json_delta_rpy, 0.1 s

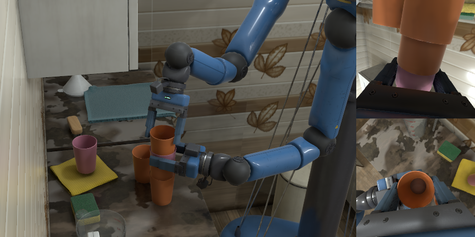R 575 233 229, 26 39 -88, 83 -56 0, 72. L 584 223 168, 87 -49 3, 50 87 0, 74. Camera 840 1440 1073, -21 -82 -54, -97 22 4

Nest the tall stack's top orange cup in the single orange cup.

{"right": {"position": {"x": -0.3, "y": -0.1, "z": 1.3}, "grip": 0.66}, "left": {"grip": 0.69}}
